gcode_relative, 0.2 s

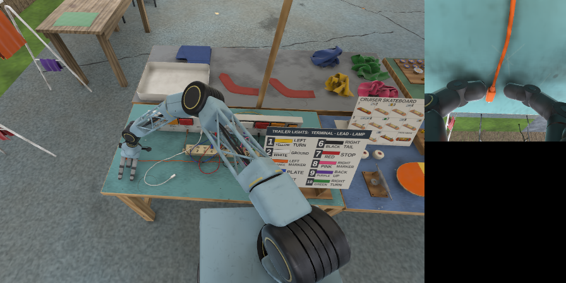R 589 670 857, -5 36 -93, -100 -1 5, 23, tips 0 -24 158, 30 124 157, 0 22 160, -30 125 157. Base. Head -2 57. Camera 11 202 1910, 55 -2 -83, -3 -100 0

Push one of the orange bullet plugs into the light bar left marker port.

G91 G1 X0.2 Y1.3 Z-1.9 A0.0 B0.0 C0.0 S22.7
